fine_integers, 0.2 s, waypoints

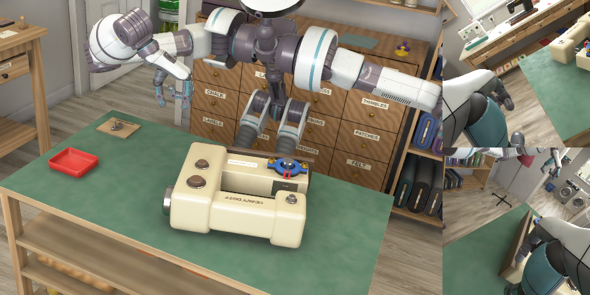R 690 -91 212, 0 0 -100, -27 96 0, 26, tips 21 26 153, 22 90 154, 9 54 93. L 494 646 241, -1 -9 -100, -100 0 1, 26, tips 24 -26 133, 25 -91 135, 8 -54 93. Base. Camera 1873 537 874, -80 -31 -52, -41 91 8
69024,-9096,21244,-4255,31085,-37,2598,2145,2589,15292,2213,9028,15444,855,5425,9302,49352,64638,24069,21718,-21737,885,2623,2397,-2597,13323,2482,-9080,13530,845,-5440,9263,0,0,0

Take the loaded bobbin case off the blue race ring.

69025,-9086,21245,-4254,31086,-26,2642,2144,2571,15293,2184,8957,15451,849,5427,9377,50421,63653,23170,21524,-21741,1057,2633,2402,-2602,13326,2444,-9104,13463,843,-5439,9250,-3,-7,1
